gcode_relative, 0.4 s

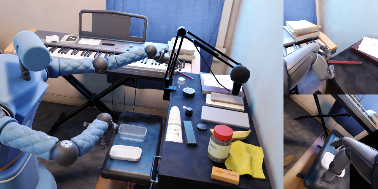R 584 54 593, 0 0 -100, 9 100 0, 96, tips 17 -18 119, 29 108 122, 6 112 122, -19 112 118. L 932 480 801, 58 -30 -76, -45 -89 0, 12, tips 18 -27 107, 26 -67 109, 6 -44 75, -13 -40 66. Camera 798 -1119 1568, -4 86 -51, 99 8 6

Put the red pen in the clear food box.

T1 G91 G1 X0.0 Y-0.1 Z0.0
T2 G91 G1 X-7.1 Y-13.6 Z-0.7 A1.3 B4.1 C5.7 S9.1
T2 M100 (thumb) 0.7 -3.7 -0.1
T2 M100 (index) 0.0 4.2 -0.1
